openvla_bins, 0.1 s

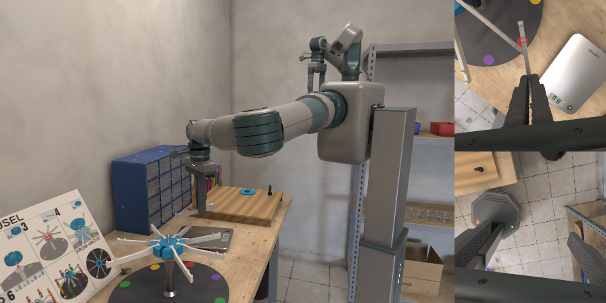R 468 -297 1619, 0 98 19, 63 -15 76, 128. L -87 188 1017, 0 98 20, -55 -17 82, 5. Base. Camera 571, 0 -98 -19

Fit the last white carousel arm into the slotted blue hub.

128 128 128 128 128 128 255 122 127 111 128 117 126 0 128 128 128
